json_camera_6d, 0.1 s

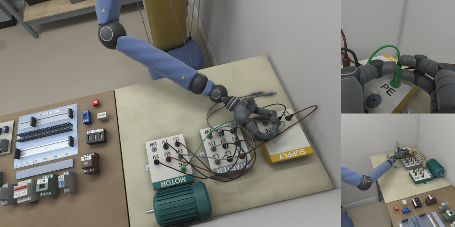R 394 74 754, 76 59 -28, -65 67 -35, 2, tips 0 -13 158, 15 11 160, -15 13 161. Camera 846, -9 -39 -92
{"arm": {"position": [0.394, 0.074, 0.754], "rotation": [0.016, -0.447, -0.895, -0.653, 0.673, -0.348], "gripper": 0.002, "thumb": [0.000, -0.013, 0.158], "index": [0.015, 0.011, 0.160], "middle": [-0.015, 0.013, 0.161]}}

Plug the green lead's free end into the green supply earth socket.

{"arm": {"position": [0.394, 0.077, 0.763], "rotation": [0.018, -0.445, -0.896, -0.653, 0.673, -0.347], "gripper": 0.000, "thumb": [0.000, 0.004, 0.147], "index": [0.015, -0.003, 0.152], "middle": [-0.015, -0.002, 0.152]}}
